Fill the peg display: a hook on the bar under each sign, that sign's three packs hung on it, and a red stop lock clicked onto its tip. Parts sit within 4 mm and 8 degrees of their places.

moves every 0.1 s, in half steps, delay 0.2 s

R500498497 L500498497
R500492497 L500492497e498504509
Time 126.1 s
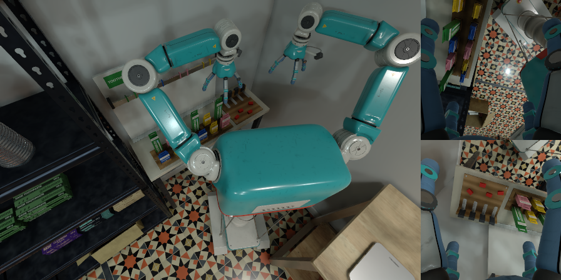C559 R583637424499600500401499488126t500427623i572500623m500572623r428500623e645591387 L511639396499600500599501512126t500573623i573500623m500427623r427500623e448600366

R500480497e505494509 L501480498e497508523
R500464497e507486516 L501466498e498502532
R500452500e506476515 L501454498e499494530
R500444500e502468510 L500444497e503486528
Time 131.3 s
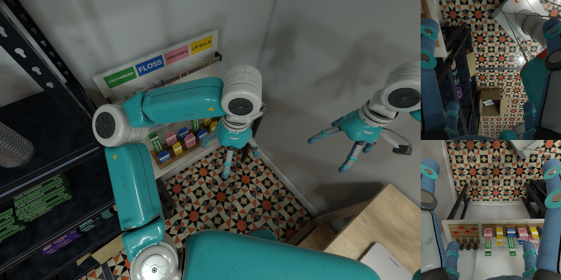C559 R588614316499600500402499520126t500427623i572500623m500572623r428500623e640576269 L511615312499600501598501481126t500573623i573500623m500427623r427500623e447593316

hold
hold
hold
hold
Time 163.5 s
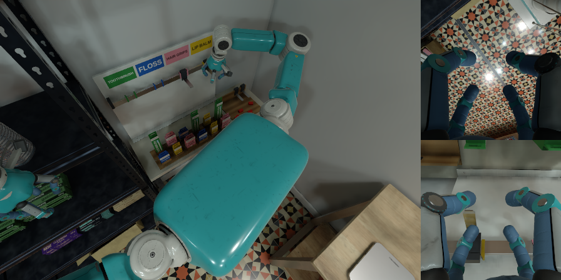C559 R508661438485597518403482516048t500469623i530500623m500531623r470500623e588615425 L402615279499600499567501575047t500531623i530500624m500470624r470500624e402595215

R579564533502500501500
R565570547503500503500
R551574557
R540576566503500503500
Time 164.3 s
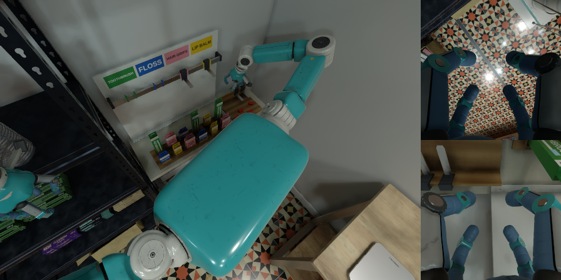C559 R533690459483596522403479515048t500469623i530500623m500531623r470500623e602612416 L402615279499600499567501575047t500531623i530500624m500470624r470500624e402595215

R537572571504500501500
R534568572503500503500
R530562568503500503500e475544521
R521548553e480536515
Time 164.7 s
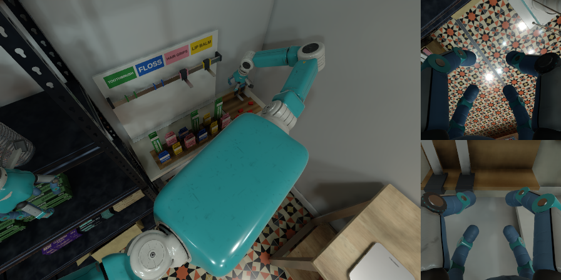C559 R541706475482595525404478515048t500469623i530500623m500531623r470500623e600621420 L402615279499600499567501575047t500531623i530500624m500470624r470500624e402595215

R511528537
R509514518503502500500
hold
R501498498
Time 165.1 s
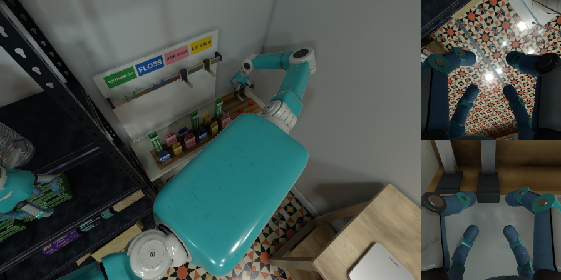C559 R545716486481595526404477514048t500469623i530500623m500531623r470500623e596630423 L402615279499600499567501575047t500531623i530500624m500470624r470500624e402595215

hold
hold
hold
R499510502
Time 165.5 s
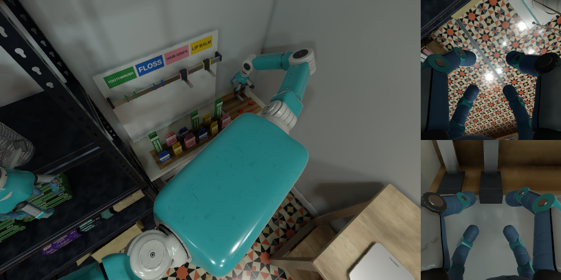C559 R545716486482595527404477515048t500469623i530500623m500531623r470500623e595630423 L402615279499600499567501575047t500531623i530500624m500470624r470500624e402595215

R497524503
R499530502
R502528501
R501524498
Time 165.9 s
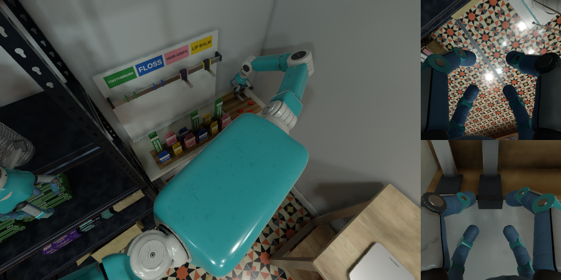C559 R544720486482595527404477515048t500469623i530500623m500531623r470500623e594633424 L402615279499600499567501575047t500531623i530500624m500470624r470500624e402595215

R501520498
R501512498499500502500
hold
R500496500500500500500
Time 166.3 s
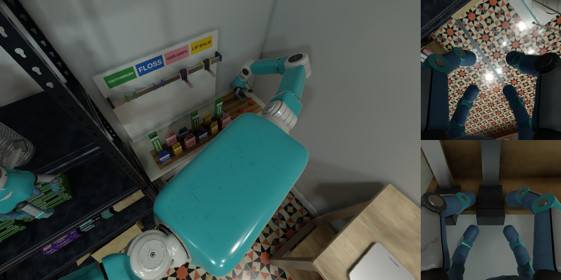C559 R544725486481595527404477515048t500469623i530500623m500531623r470500623e593636424 L402615279499600499567501575047t500531623i530500624m500470624r470500624e402595215

hold
hold
Rt500503500i496500500m500496500r504500500
Rt500511500i488500500m500489500r511500500
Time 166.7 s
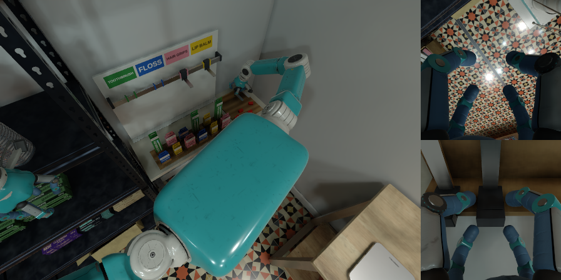C559 R544725486481595527404477515048t500469623i530500623m500531623r470500623e593636424 L402615279499600499567501575047t500531623i530500624m500470624r470500624e402595215

Rt500511500m500489500r511500500
Rt500511500i488500500m500488500r512500500
Rt500502500i496500499m500497499r503500499
Rt500503498i493500496m500494497r506500497
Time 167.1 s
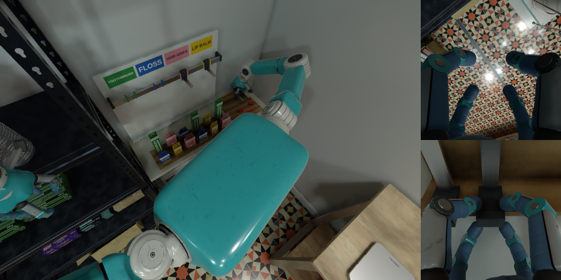C559 R544725486481595527404477515030t500479623i521500623m500522623r479500623e593636424 L402615279499600499567501575047t500531623i530500624m500470624r470500624e402595215

Rt500505496i491500494m500492495r508500495
Ri491500495
Ri492500497m500494497r507500497
Ri492500497
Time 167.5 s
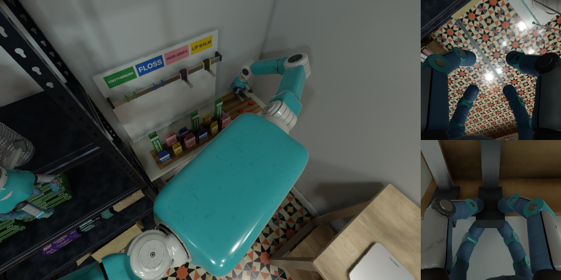C559 R544725486481595526404477515026t500480622i520500622m500519622r481500622e593636424 L402615279499600499567501575047t500531623i530500624m500470624r470500624e402595215

Rt500504499
hold
hold
hold
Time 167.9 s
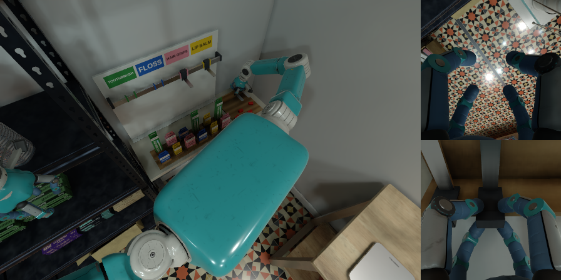C559 R544725486481595526404477515026t500480622i520500622m500519622r481500622e593636424 L402615279499600499567501575047t500531623i530500624m500470624r470500624e402595215

R499498502
hold
hold
R500476500t500506497i489499495m500492496r509499496
